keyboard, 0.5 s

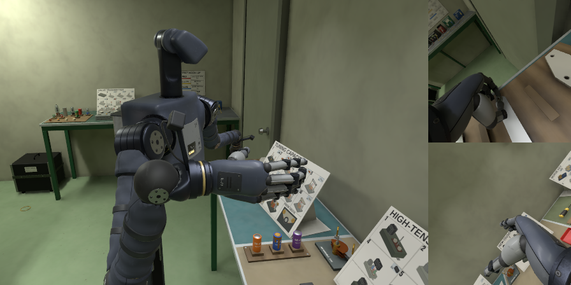R 109 201 510, 62 4 79, 79 1 -62, 96, tips 15 -12 123, 21 106 124, 4 106 125, -13 107 122, -28 104 102. L 165 708 1749, 10 99 -7, -2 -7 -100, 5, tips 18 -32 106, 18 -59 108, 6 -43 74, -10 -40 66, -21 -39 59. Base. Camera 711, 0 32 95, 100 0 0

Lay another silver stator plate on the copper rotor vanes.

L> r13 x5 thumb 0 -3 -1 index 0 3 -2 middle 0 0 -4 ring 0 0 -4 little 1 -1 -4
